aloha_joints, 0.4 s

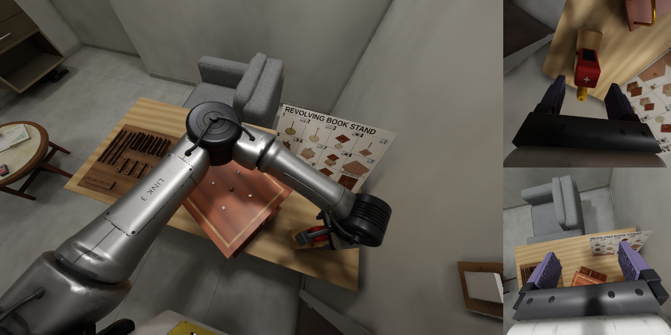R joints 129 -2 -96 45 -87 85 -132, 647 30 726, 64 0 -77, 0 -100 0, 94. L joints 88 -8 -99 99 -93 82 39, 343 -163 256, 0 0 -100, 93 38 0, 66. Torso joints 436. Base. Head 17 63. Camera 220 19 765, 43 13 -89, 30 -95 0
[1.541, -0.133, -1.727, 1.732, -1.629, 1.424, 0.688, 0.70, 2.245, -0.041, -1.673, 0.788, -1.513, 1.485, -2.312, 1.00, 0.436, 0.000, 0.000, 0.000, 0.302, 1.101]

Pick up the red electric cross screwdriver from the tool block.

[1.473, -0.136, -1.799, 1.716, -1.702, 1.372, 0.705, 0.70, 2.245, -0.041, -1.673, 0.788, -1.512, 1.485, -2.312, 1.00, 0.436, 0.000, 0.000, 0.000, 0.303, 1.101]
